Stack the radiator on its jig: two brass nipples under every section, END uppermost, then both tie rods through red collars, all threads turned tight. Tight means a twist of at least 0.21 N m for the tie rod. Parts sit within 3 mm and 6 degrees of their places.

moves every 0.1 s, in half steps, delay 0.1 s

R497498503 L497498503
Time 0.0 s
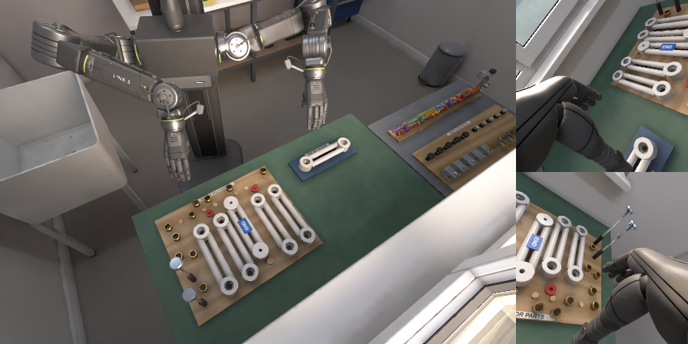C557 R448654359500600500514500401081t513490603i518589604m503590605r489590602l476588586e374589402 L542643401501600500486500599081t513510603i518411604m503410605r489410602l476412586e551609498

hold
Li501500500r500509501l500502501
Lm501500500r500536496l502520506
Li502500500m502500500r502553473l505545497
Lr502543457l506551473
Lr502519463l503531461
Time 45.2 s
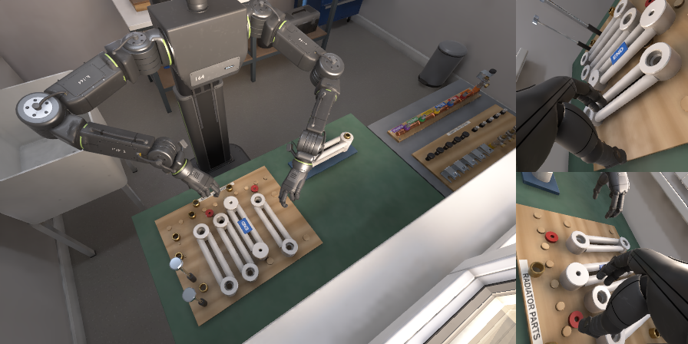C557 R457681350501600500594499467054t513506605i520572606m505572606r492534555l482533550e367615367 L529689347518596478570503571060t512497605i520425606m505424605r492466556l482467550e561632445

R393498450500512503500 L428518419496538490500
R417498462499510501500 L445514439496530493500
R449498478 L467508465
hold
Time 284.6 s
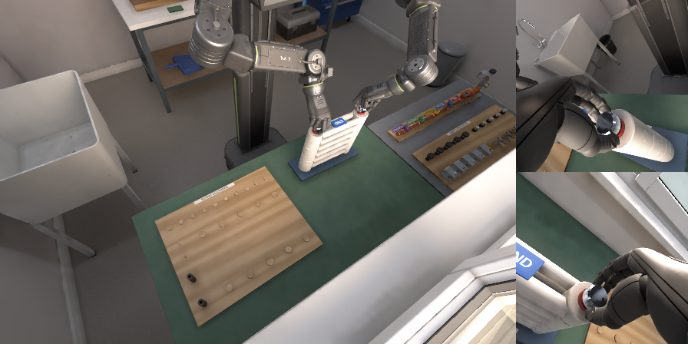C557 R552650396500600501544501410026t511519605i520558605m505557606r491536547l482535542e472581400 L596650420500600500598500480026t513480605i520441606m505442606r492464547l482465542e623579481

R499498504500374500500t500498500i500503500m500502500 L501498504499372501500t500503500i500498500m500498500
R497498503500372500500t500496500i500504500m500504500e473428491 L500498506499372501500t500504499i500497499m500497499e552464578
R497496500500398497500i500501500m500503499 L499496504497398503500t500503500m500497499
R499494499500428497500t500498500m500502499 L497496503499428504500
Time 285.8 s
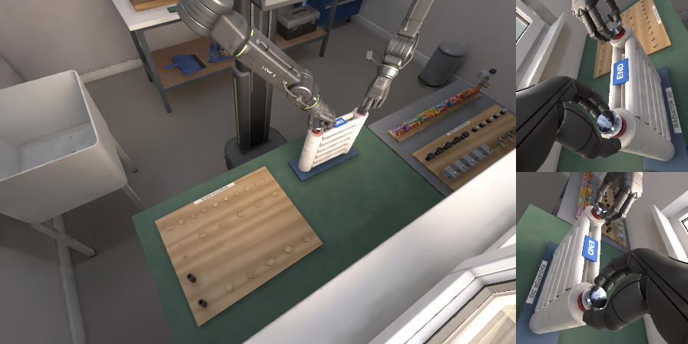C557 R552650396499600500599501515034t512516605i520562605m505563605r492534553l482532549e471560398 L596651420501600500549500587034t513484604i520437605m505437605r492466553l482467549e633561493

R496498504501456499500e487542504 L493500504500458500500r500500502e519554535
R500498506500456500500l500500501e497552506 L500498503497456500500e518562536
R501498504500446500500r500499501 L503498503500446500500
R500500503500418500500 L503500503500418500500
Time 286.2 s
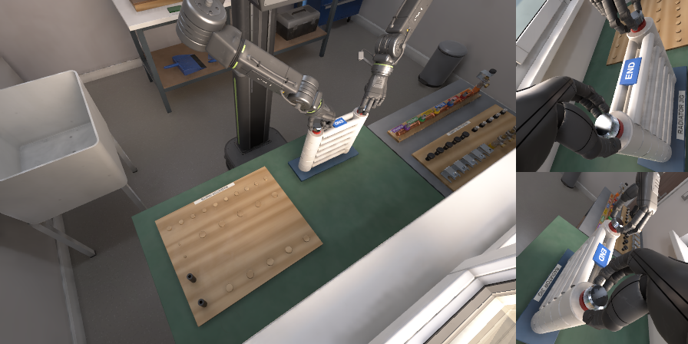C557 R552650396499600500592501540034t512516605i520562605m505563605r492534555l482532550e468569398 L595650420500600500525500597034t513484604i520437605m506437605r492466555l482467550e635565496

R497500500500390500500e571542504 L500500500501390499500e487574496
R497500503501370499500e605524507 L501498499499370499500
R500498503501376499500 L500496500497374497500
R501496504501414499500 L499498501497414497500
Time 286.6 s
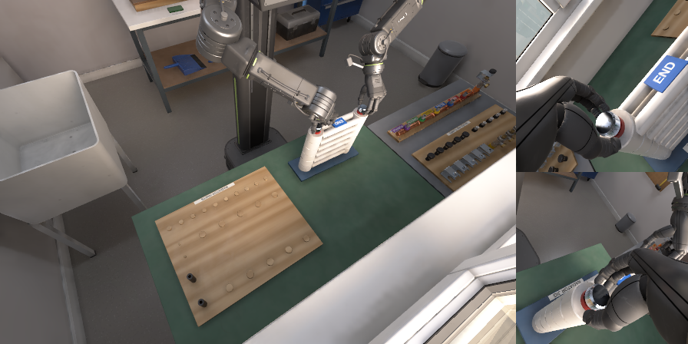C557 R552651396500600500551500586034t512516605i520562605m505563605r492533555l482532550e477577399 L596650420500600501463499593034t513484604i520437605m506437605r492466555l482467550e634576497

R500496503500456500500
hold
hold
hold
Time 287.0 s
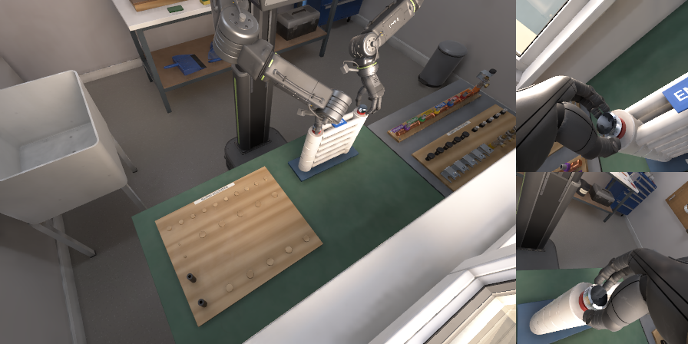C557 R552650396500600501525499597034t512516605i520562605m505563605r492533555l482532550e486578400 L596650420500600500439501579034t513484604i520437605m506437605r492466555l482467550e630581493

L499498501500500500500
hold
hold
R500500500
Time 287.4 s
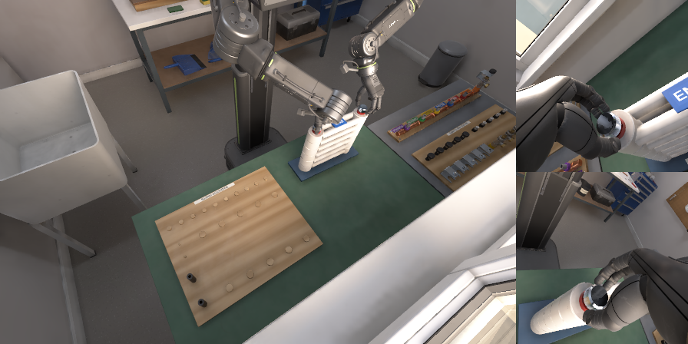C557 R552650396500600500525500597034t512516605i520562605m505563605r492533555l482532550e486578400 L596650420500600500439500579034t513484604i520437605m506437605r492466555l482467550e630581493

R499500501
hold
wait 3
Re499518504
Rt500505500i500497500m501496500 Lt500496500i500503500m500504500
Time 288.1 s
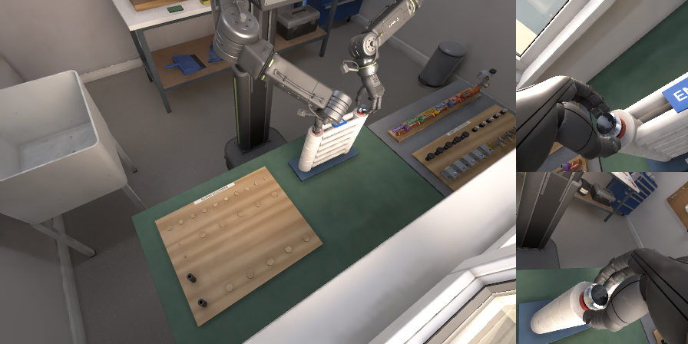C557 R552650396500600500525500597034t512516605i520562605m505563605r492533555l482532550e487578400 L596650420500600500439500579034t513484604i520437605m506437605r492466555l482467550e630581493

R499498504t500506500i500495500m501495500e494522506 Lt500495500i500504500m500505500
R499496504499502499500m500495500 L499498501501502501500t500495500m500505500
R499498504499504499500t500505500i500495500m500494500 Lt500496500i500504500m500505500
Rt500500499i500501500m500494500 L499498501500504500500t500501500i500504500m500505500
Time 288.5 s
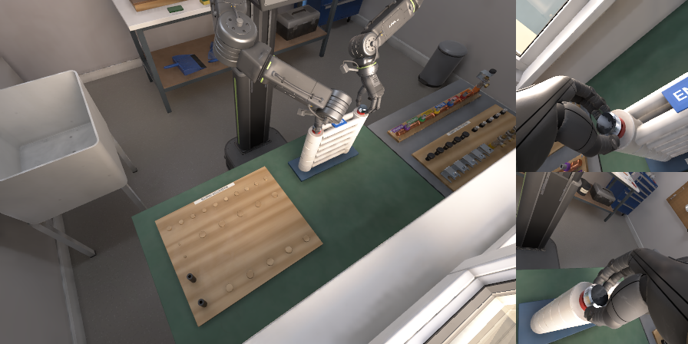C557 R552650396500600500525500597026t512520605i520559605m506558606r492533555l482532550e485581401 L596650420500600500439500579027t513480605i520441605m506441605r492466555l482467550e630581493

R499498501500504500500t501507499i500498500m500498499 L499500501500504500500t500497499i499500500m500501499
R499498501500518500500t501515496i499494498m499495497r500500498l500500498 L499500501500518500500t501489497i499503499m499503498r500500499l500500499
R499498501499556501500t502518495i499492498m499494496l501500498 L497500503500556500500t502481495i499506498m499506497r500500497l500500498e519476524
R499498501500588500500t502515496i499494498m500494497r500500497 L499498501499588501500t502480494i499508498m500508497l501500498
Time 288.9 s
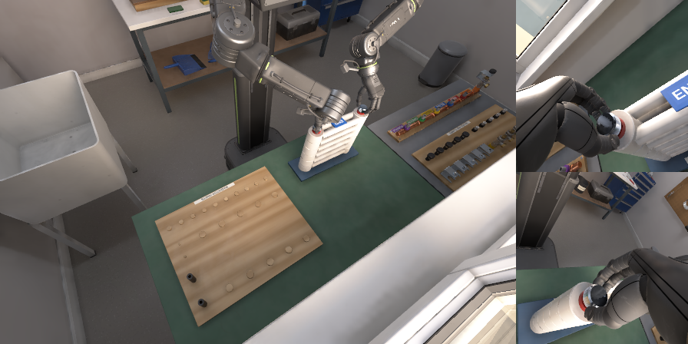C557 R552650396500600500529500596024t512521605i520558605m505557606r492533555l482532550e484581401 L596650420500600500442500582025t513480604i520442605m505443605r492466555l482467549e631581493

R499498501500588500500m500494498l501501498e429492496 L499496501499588501500l501500498
R500496503501572499500t502516496i499493498m500493498r500500498 L499496501499572501500t501481494i499508498m500508497r500500498l501499498
R499498504501556499500t502517495i499492498m500492497r500500498l500500498 L499496501499556501500r500500498l500500498
R499498504501548499500t502518494r500500498l500500498 L499496501499548501500r500500498l500500498
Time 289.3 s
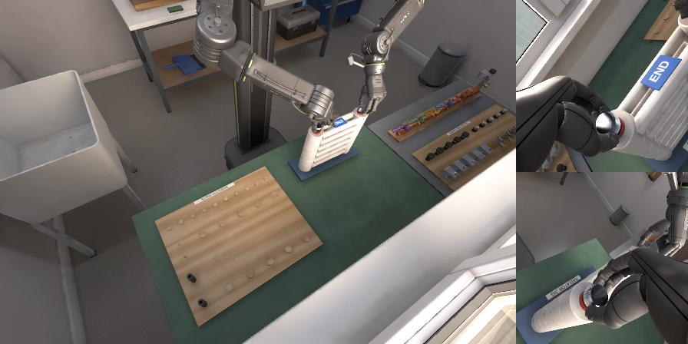C557 R552650396499600499569501572023t512521604i520558605m505557605r492534552l483533547e473580400 L596650420500600501485499599023t513478604i519442605m505443605r492466552l483467547e635575499

R499498504501546499500t502519494i498492498r500500498e474484498 L499496501499546501500e503466497
R500496503499544499500t503520494r500500498l500500498 L499496501499544501500r500500498l500500498
R499498501499542499500r500501498 L497496503499540499500
R500498503500538500500i499492498l500501498 L499496501499536499500
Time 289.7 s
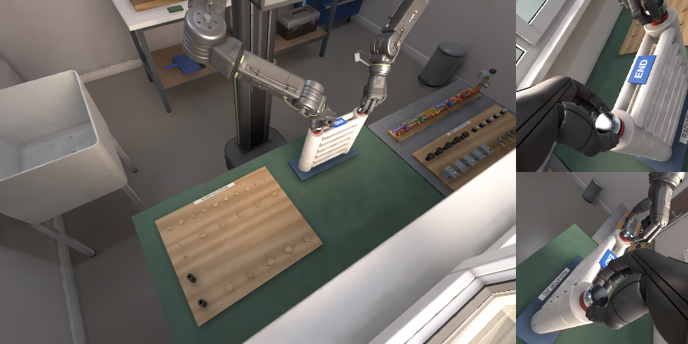C557 R552650396499600500587501550023t512521604i520557605m505556605r492533550l482533545e467577400 L596650420500600501514499599023t513478604i519442605m505443605r492466550l482467545e636570499

R500498503500534500500r500501499 L497496503500534500500t500482494r499499499l500499499
R500498503500534500500e499494499 L497496503500534500500e485446463
R500498503500534500500e497478497 L497496503499534501500
R499498504500534500500r500501499l500501499 L497496503500534500500e468432444
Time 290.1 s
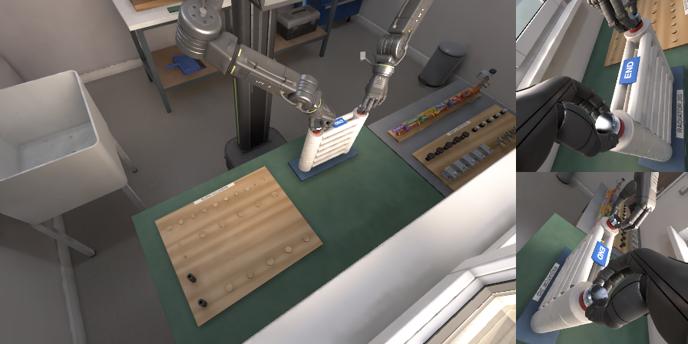C557 R552650396499600500595501530023t512521604i520557605m505556605r492535548l482534543e465575399 L596651420500600501534499594023t512478604i519442605m505443605r492466548l482466543e635564496

R500496503499532499500 L500496500499532499500r500499499l500499499
R500498503499536499500e514466494 L501496499499534499500
R499498504499548501500 L500496500499546499500
R500498506501562501500 L500496503500562500500e521610548
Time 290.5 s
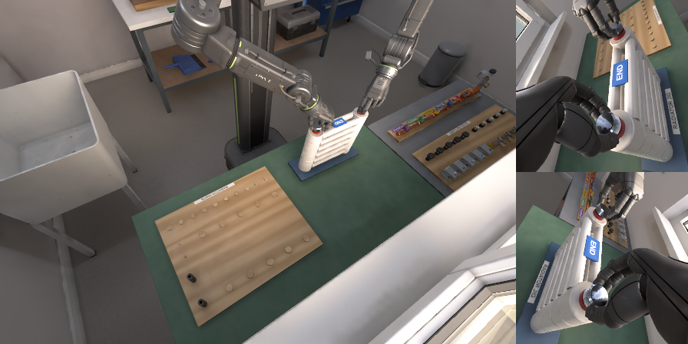C557 R552650396500600500599500511023t512521604i520557605m505556605r492535547l482535542e465570399 L596651420501600501552499585023t513479604i519443605m505444604r492465547l482465543e632557490

R501498504501572501500 L503496503500574500500
R500498503500588500500 L500496503499590501500
R499498501499610499500t506520494m499491497r499501500 L500496503499610501500
R500498500497628497500e521576512 L500496503500626503500t497482495m500507498r500499500e449546429
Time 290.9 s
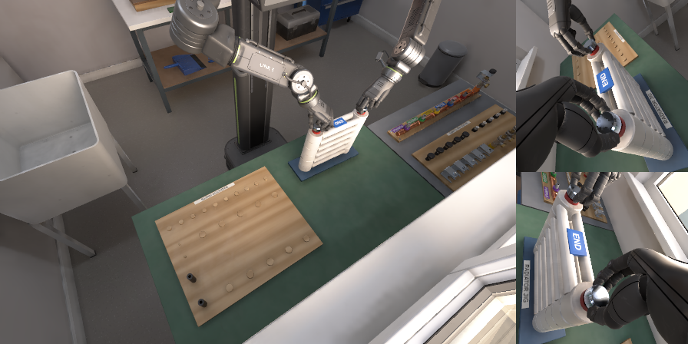C557 R552650397498600501596502472023t510522604i520557605m505557605r492535547l482535542e463573399 L596651420501600501581498558023t514478604i520442605m505444604r492465547l482465542e634573496

R501498501497638497500 L500496503500636503500
R501496501497618497500e565542504 L499496504500614503500e435508409
R501496501497574500500 L499496504501572501500
hold
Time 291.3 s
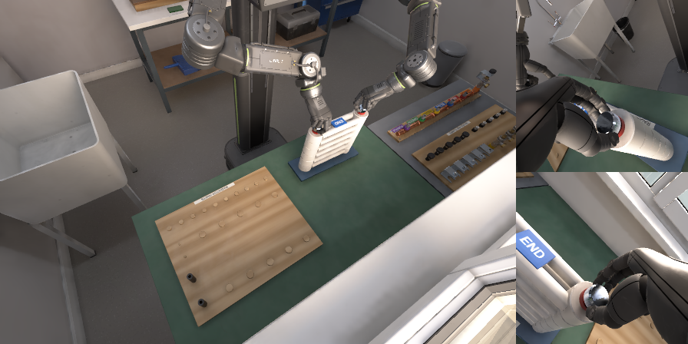C557 R552650396500600501553501415023t511521604i520557605m504557605r491536547l482535542e468584401 L596651420500600499599500489023t513478604i520441605m505443605r492464547l482465542e625580483

hold
hold
hold
R500498503500500500500
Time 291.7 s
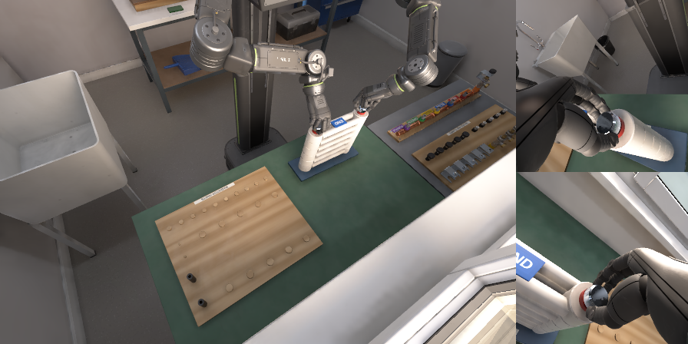C557 R552650396500600500540500408023t511521604i520557605m504556605r491536547l482535542e471585401 L596650420500600500597500475023t513478604i520442605m505443605r492464547l482465542e622579480

hold
L500496503
hold
Rt503512497i499495499m500495499 Lt499490497i500506499m500506498
Rt501502500i500499500m500499500 Lt500498500i500501500m500501500
R500498503500482503500t500499500i500501500m500501500 L500498503500482500500t500501500i500499500m500499500
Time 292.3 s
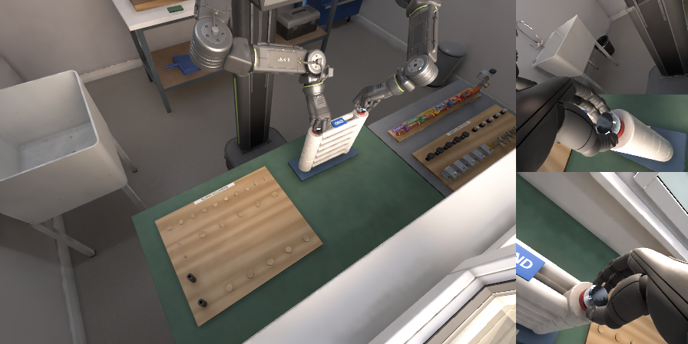C557 R552650396500600500540500408023t511521604i520557605m504556605r491536547l482535542e471585401 L596650420500600500597500475023t512478604i520441605m505443605r492464547l482465542e622579480

R500498503500440503500t500499500i500501500m500501500 L501498504499440499500t500501500i499498500m500499500
R499500501500398503500t500499500i500502500m500502500e448458494 L501498504499398499500t500502500i499498500m500498500e555486573
R497500503500372500500t500498500i500503500m500503500 L501498504500372500500t500502500i500498500m500498500
R496498501501370499500t500497500i500503500m500504500e472428489 L499496504499370501500t500503500i500497500m500497500e551458571
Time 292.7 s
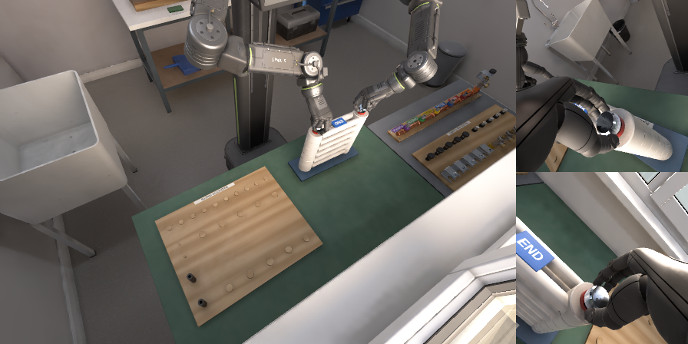C557 R552650397499600501564501423028t511518605i520558605m504558605r491536547l482535542e467582401 L596651420501600500600499503028t512480604i519439605m505440606r492464547l482465542e627578486

R496496501501390499500t500496500r500500501l500500501 L499496504497388503500
R499496499500410497500t501498500l500500502 L497496503497410503500t500503500i500499500r500500501l500500501
R497496497500426497500t501500500i500501500m501501500r500498505l500499502 L499498501497424503500i500501500r500503503l500502504e503430491
R500496494500436497500i500501500r500499503l501498505e528460494 L497498500499434501500r500502505l500501503
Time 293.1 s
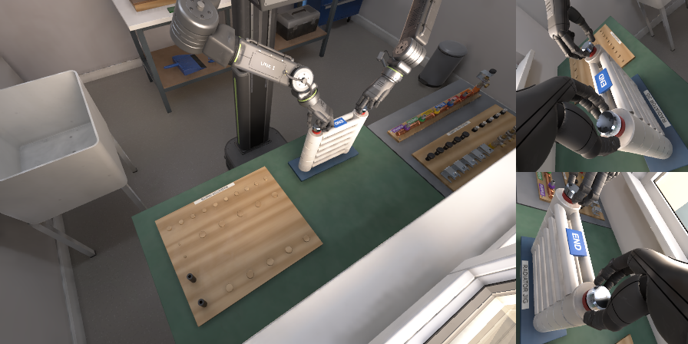C557 R552651397498600500598502481034t511515605i520561605m504562605r491536548l481535543e464570399 L596650420502600501576498565033t512483604i520436605m505437606r492464547l482465543e634570495

R500496494499448499500r500499505l500499503 L497496503500444503500r500501503l501501505e472404451
R500496500499454499500r500499504 L496496507500456503500r500500502l501501503e480438469
R497498503501460499500l500500501 L492498509501462504500r500500502l501501503e503498506
R497498506501462499500l501500501 L493498507500464503500
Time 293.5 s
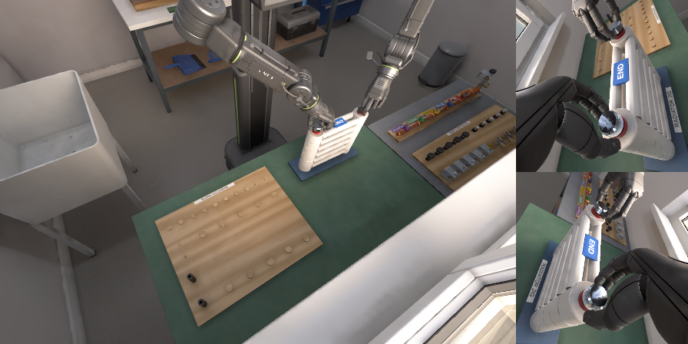C557 R552650396499600499599501514034t512516605i520562605m505563605r491534554l481534547e467566398 L596650420501600500549499587034t512484604i520437605m505437606r492466552l482467548e631556489

R500498506500464500500l501500501 L497498506500464500500r500500502
R500498506500464500500r500500501l500500501 L503498503499464499500r500500502l500500501
R500498503500462500500l500500501 L501500501500462500500
R499500501500442500500l500500501 L499502501500442500500
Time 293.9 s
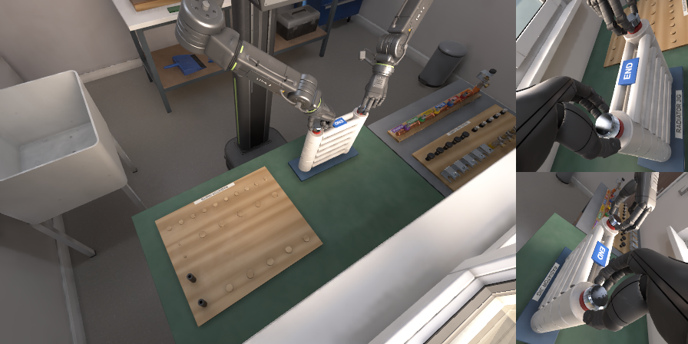C557 R552650396499600499594501535034t512516605i520562605m505563605r491534555l482533548e466572399 L596650421500600501530499595034t512484604i520437605m505437606r492466554l482467549e635564496

R499500501500410500500e557534502 L499500501501410499500r500500501e494568509
R499500504500382500500 L499500501500382497500
R500498503501366499500e615522508 L500498500499366499500e468554455
R500496503501388499500 L500498500499388499500
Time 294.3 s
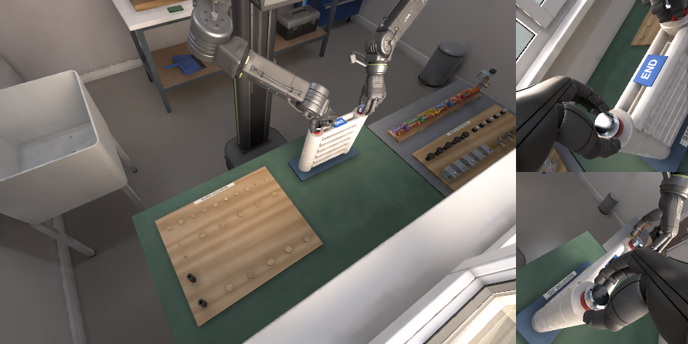C557 R552651396499600499569501573034t512516605i520562605m505563605r491534556l482533549e473578399 L596650421500600502485498599034t512484604i520437605m505437606r492466555l482467550e635574498

R500496503500432500500 L499496501499432499500
L497498503
R497498503499492501500
hold
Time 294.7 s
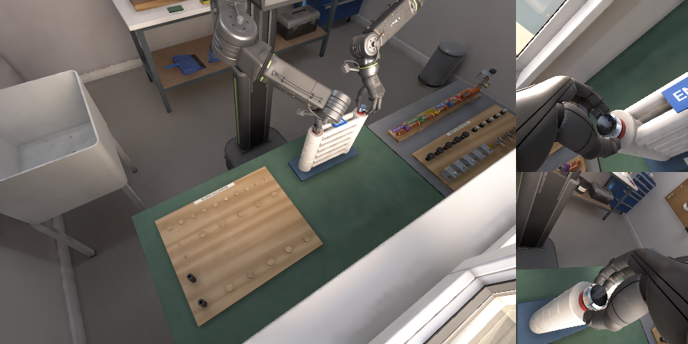C557 R552650396500600500526500597034t512516605i520562605m505563605r491534556l482533549e485579400 L596650420499600500439499580034t512484604i520437605m505437606r492466555l482467550e631579492

hold
hold
Le499518507
Le497540517
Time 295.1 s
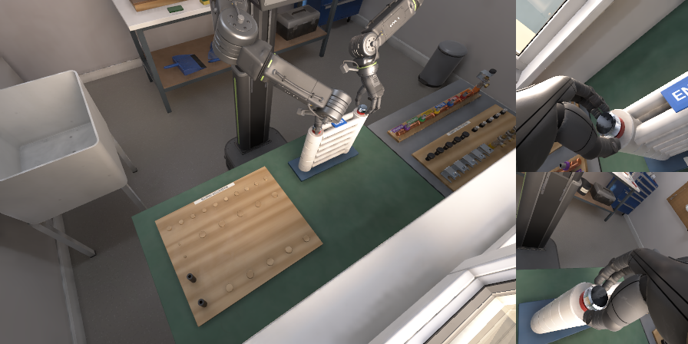C557 R552650396500600500525500597034t512516605i520562605m505563605r491534556l482533549e486579400 L596650420500600500439499579034t512484604i520437605m505437606r492466555l482467550e630579492

L499498501e495558526
Rt501505500i500496500m500496500l501499501 L499498501499500499500t501496500i500504500m500505499e493554524
R499498504500502500500t501506500i500495500m500495500 L500500503t501495500i500505500m500506499e496532516
Rt500506500i500495500m500495500 L500500503499502499500t500495500i500505500m500506500e499508504
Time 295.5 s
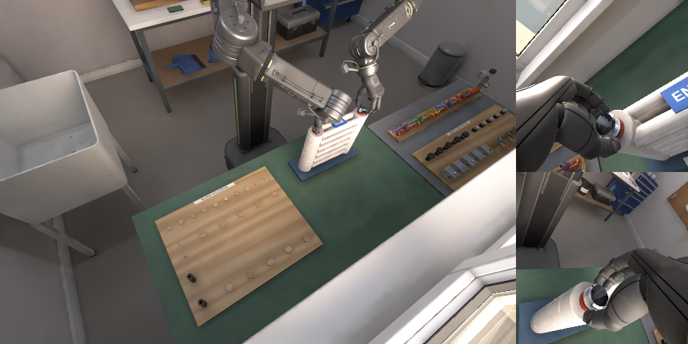C557 R552650396500600500525500597032t512517605i520561605m505562605r491534556l482533549e486579400 L596650420500600501439499579033t512483604i520438605m505438606r492466555l482467550e630587495

R497498503500504500500t500501500i500495500m500494500 L500500503499504499500t500496500i500505500m500505500e503494500
Ri500501500m500494500 Lt500496499i500502499m500501499e501494499
R499498501500504500500t500504499i500499500m500499499 L500498503500504500500t501489497i500505499m500504498r500500498l500500499
R499500501500516500500t501513497i499495499m500496498r500500498l500500499 L497498503500516500500t501482495i499508498m500507497l500500498
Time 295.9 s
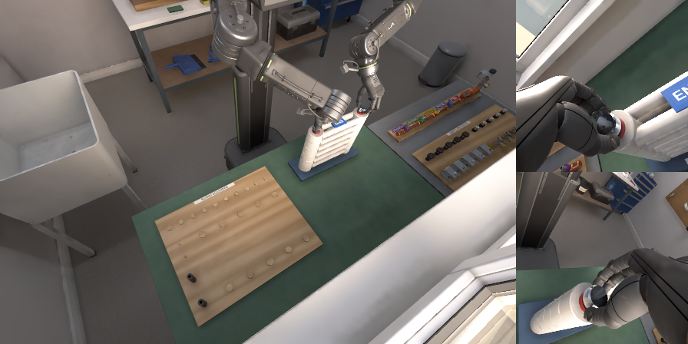C557 R552650397500600500527500596026t512519605i520557606m505556606r491534556l482533550e485579400 L596650420500600500440500580025t513480605i520442606m505443605r492466555l482467550e630587496

R499500501500556500500t502518495i499492498m500494496l500500498e456492494 L499498501500556500500t501482495i499509498m500508497r500500497l501500498
R499500501500598500500t502516496i499493498m500493497r500500497l501500498 L499498501500598500500t501481495i499510498m500509497l501500498
R499498501500626500500i499493498m499493497l501500498e405472492 L499498504499626501500i499510497m500509497r500500498l501500498
R497498503500630500500t502517496i499492498m499492498r500500498l501500498 L499498504499630501500r500500498l500500498
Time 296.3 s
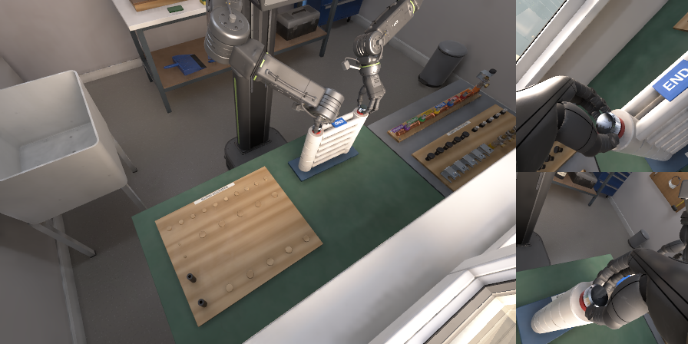C557 R552650396499600499551501586023t512521604i520557605m506557605r491534554l482533548e479578399 L596650420501600501464499593023t513478604i520443605m505443605r492466553l483467548e633584500

R497498503500612497500t503519495i499491498m499491497r500500498l500500498 L499496501497610503500r500500498l500500498
R499498501500590497500t503520494i498490498m500490497r500500498l500500498e474444495 L499496501497590503500
R499498501500576497500r500500498l500500498 L500496500497574503500t502483495i498511497m500511496r500500498l500500498e498448473
R499498501501570499500i498490497r500500498e525428494 L503496500497568500500
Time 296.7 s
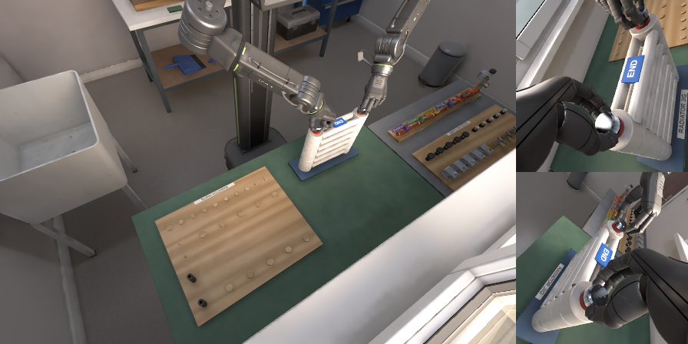C557 R552651396499600499594502535023t512521605i520557605m505556605r492533551l482533546e467570398 L596651421501600501531499595023t512477604i520442605m505442605r492467550l482467545e636574501

R497498506501564499500r500500498l500501498e508462497 L503496500497562500500
R499498507501558499500 L500496500497558500500r500499499l500499499
R500498506501556499500 L499496501499556501500
R500498503499556499500r500501499l500501499 L497496503500556500500
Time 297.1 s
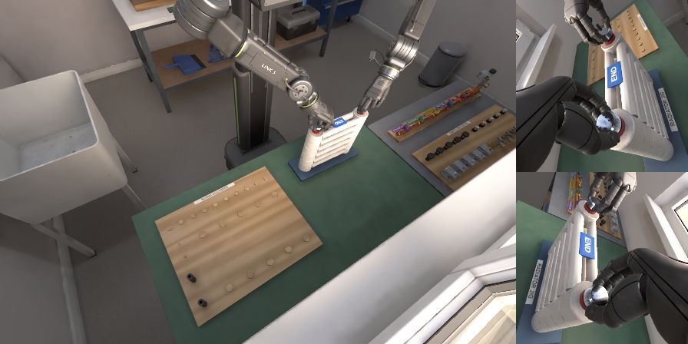C557 R552650396499600500600501497023t512522604i520557605m505557605r492533549l482534544e468563398 L596651420501600500564500577023t515478604i520442605m506443605r492466549l482467544e635572499

R500498503499566499500 L497496503500564500500
R500498503500590500500 L499496504500588500500t498482494m499509497r499499499l500499499
R500498503500616500500e514572511 L499496504500614500500e453534430
R499498501499634499500r500501499l500501500e548560508 L499496504499632501500
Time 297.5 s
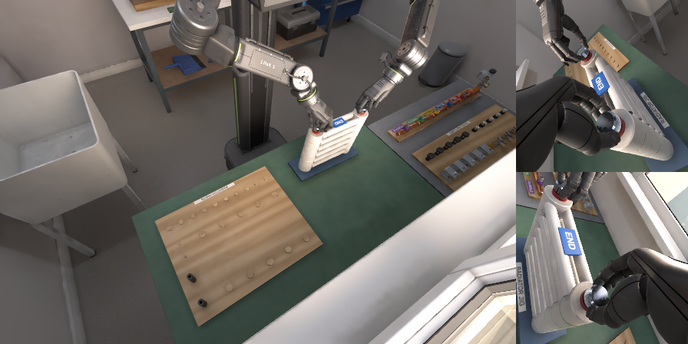C557 R552650397499600501592501461023t511522604i520557605m505557605r492534548l482534543e463573399 L596651420501600500588499547023t515478604i520442605m505443605r492466548l482466543e633579496

R500498503496626499500 L500496503500624503500e430500397
R500496503496586499500 L500496503500586503500
R500496503497544500500
hold
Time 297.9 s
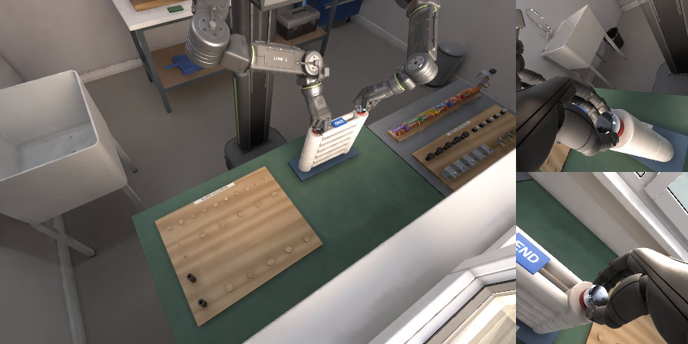C557 R552650396501600500546500411023t511521604i520557605m505556605r492535547l482535543e470582400 L596651420499600500598501481023t513477604i520442605m504443605r491465547l482465543e624580482

Rt504520494r500501499
hold
Rt504518495i499491498m500491497 Lt500485495i499510497r500499500
Rt501508498i500496499m500496498 Lt500493498i499505499m500504498
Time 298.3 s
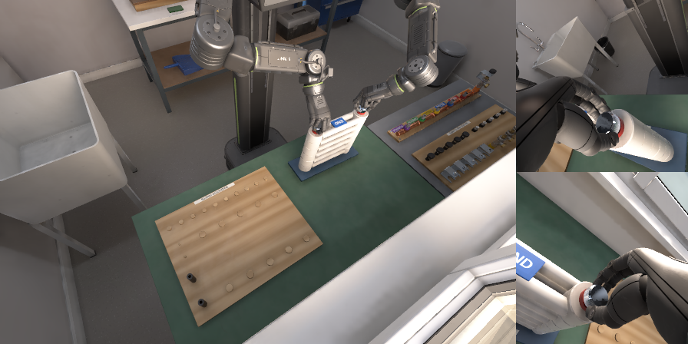C557 R552650396500600500540500408023t512521604i520557605m505556605r492536547l482535543e472583401 L596651420499600500597501475023t513477604i520442605m504443605r491465547l482465543e622580481

R500498503500498500500t499500500i500501500m500501500r500499501 L500496503500496500500t500501500i500499500m500499500r500501500e499492499
R500498503500466500500t500499500 L500498503500466500500r500501500e517488519
R500498503501422501500t500499500i499502500m500502500 L500498503500422500500t500501500i500498500m500499500
R500500503501384501500t500498500i500502500m500502500e446446492 L500498506500384500500t500502500i500498500m500498500
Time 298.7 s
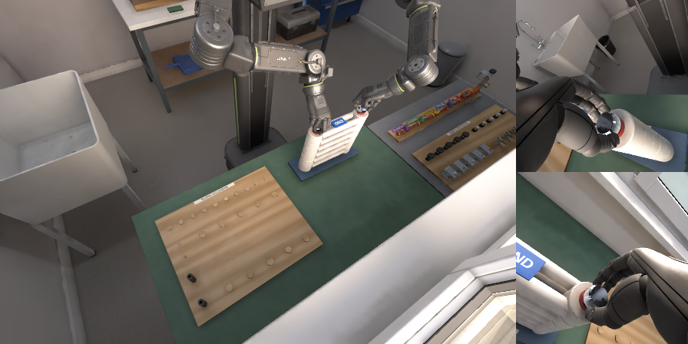C557 R552650396500600500544500410026t511519605i520558605m505558606r492535547l482535543e471582400 L596650420499600500598501480026t513479604i520440605m504441606r491465547l482465542e623579481

R497500503500368500500t500497500i500504500m500504500 L500498506500366500500t500504500i500497500m500496500
R497498503500382497500t500496500m500504500r500499502l501498502 L499496504499382501500e544460564
R497496500500410497500t501498500r500499505l500499502 L497496503497410503500
R499496499500436497500l500498504 L497496503497436503500t500502500i500501500r500500503l500501501
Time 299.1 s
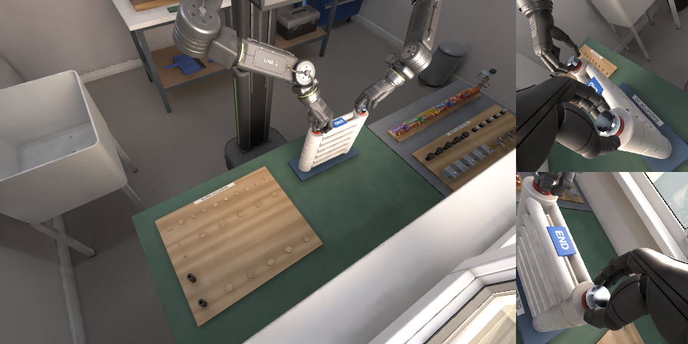C557 R552651397498600500591502459033t512516605i520562605m505562606r492535548l482535543e464573399 L596651420501600501589499546032t513482604i520437606m504437606r491465547l482465542e633575494

R499498499501448499500l500499503 L497498503499448501500m501500500r500501503l500501504
R499498501501452499500r500500502 L499498501499450501500r500501506e498446487
R499496499500454500500l500500501e548448496 L497498503499452501500l501501505e497462486
R500496497499458499500r500500502l500500501e517494500 L497498503499456501500e475418457
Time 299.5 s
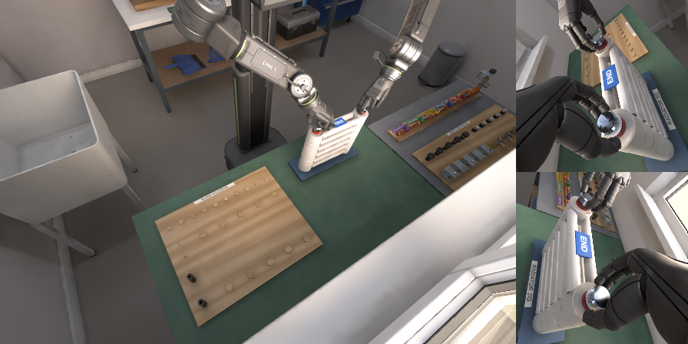C557 R552651397499600501600501494035t513515605i520562605m505563606r492534553l482533547e469562398 L596650420501600500567500574034t513484604i520437606m505437606r492466551l482466546e634567496

R500498500499462499500r500500502l501500503 L497498506501462501500r500500502l500501503
R499498504500464500500 L496496504501466501500e483452472
R496498504500464500500 L492498506501466501500r500500501l500500501e509514514
R497498506500464500500 L493500504501464501500e523550534
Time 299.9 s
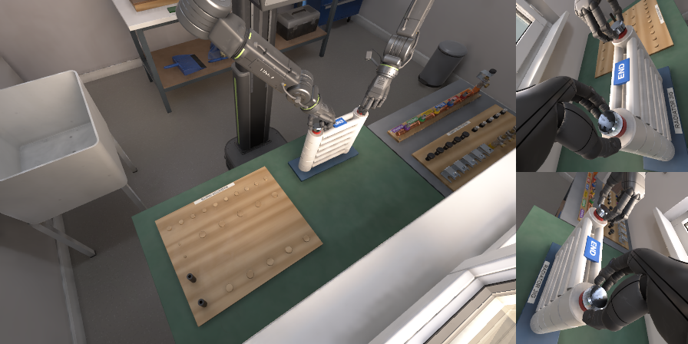C557 R552650396499600500599501517035t513515605i520562605m505563606r492534555l482533550e470563398 L596650420500600500547500588034t513484604i520438606m505437606r492467555l482468550e631555490

R500498506500464500500e497530503 L500498503500464500500e519556535
R501498504500466500500 L503498503500464500500
R500498503501464499500 L501498501499464499500
R499500501500438500500 L499502501500438500500
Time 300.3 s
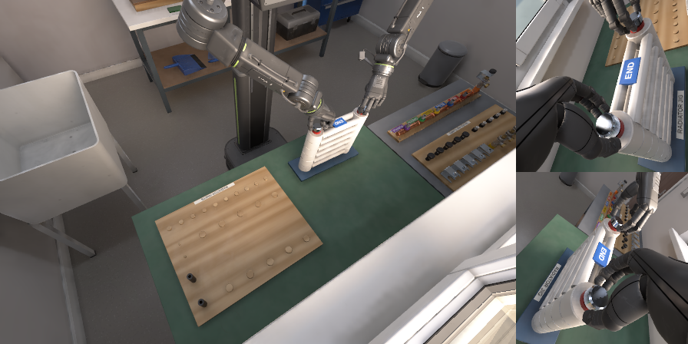C557 R552650397499600500593501537035t513515605i520562605m505563606r492534555l483533550e469569398 L596650420500600500528500596034t513484604i520438606m505437606r492466555l482467550e635564496

R497500500500404500500 L499502501501406499500e494570506
R499498501500376500500 L499500501501378499500
R500496503501368499500 L501498501499368499500e467558454
R501496504501398499500 L499498501497396497500
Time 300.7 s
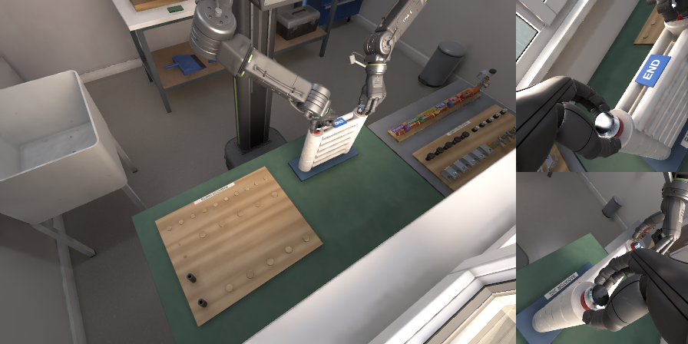C557 R552651396499600499565501576035t513515605i520562605m505563606r492534555l483533550e475576399 L596651420500600501481499598034t513484604i520438606m505437606r492466555l482467550e634575498

R500498503501442499500 L499498501497440497500
R497498503
R497498503499494501500
hold
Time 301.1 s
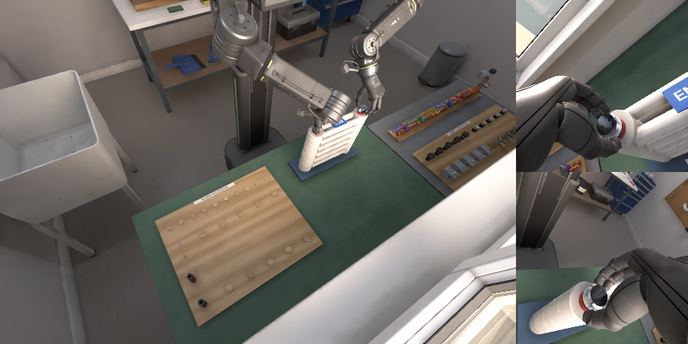C557 R552650396500600500526500597035t513515605i520562605m505563606r492534555l483533550e486579400 L596650420500600499439500580034t513484604i520438606m505437606r492466555l482467550e631580492

hold
Rt500505500i500495500m500495500 L500498503t500496500i500505500m500505500
R499498501500502500500t500506500m500494500 L500498503501502501500t500495500i500506500m500506500
Rt500506500i500495500m500494500 L499498504501504501500i500506500m500506500
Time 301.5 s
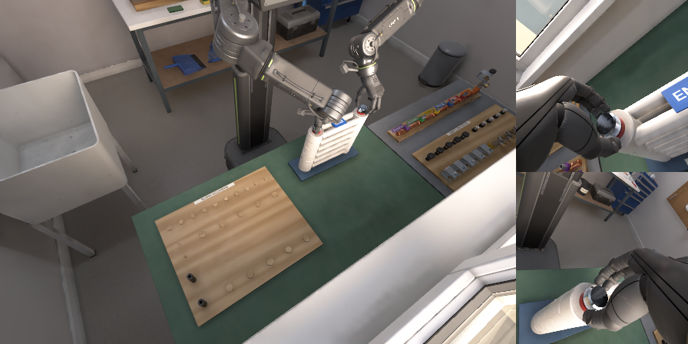C557 R552650397500600500525500597033t513516605i520561605m505562606r492534555l483533550e486578400 L596650420500600500439501579032t513483604i520439606m505438606r492466555l482467550e630580492

R497498503500504500500t500501500i500495500m500494500 Lt500496500i500501500m500506500
Rt500502499i500499499m500498499 L497498503500504500500t499500500i499502499m500501499
R499498501500512500500t501509498i499496499m500496498r500500499l500500499 L497500503500512500500t500493499i499506499m500504498
R499498501499548501500t502518495i499493498m500493497r500500498l500500498e463490495 L497500503500548500500t501486496i499510497m500508496r500500498l501500498
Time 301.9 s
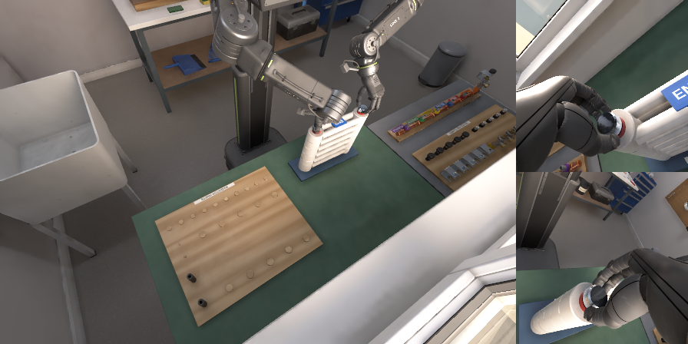C557 R552650397500600500527500596026t512519605i520557606m505557606r492534555l483533550e486578400 L596650421500600500441500581026t513480605i520441606m505442606r492466555l482467550e631580492

R499498501497590500500t502521494i499490498m500491497r500500497 L497498503500590500500t502481494i499513497m499510496
R497498503499622499500i499490497m500491496l500500498e406472490 L497498503500622500500r500500497e529446539
R497498503500628497500r500500498l500500498 L496496504499628501500i498512497m500510497l501500498
R497498503503602497500t502520494r500500498 L499496504496602501500t501483495r500500498
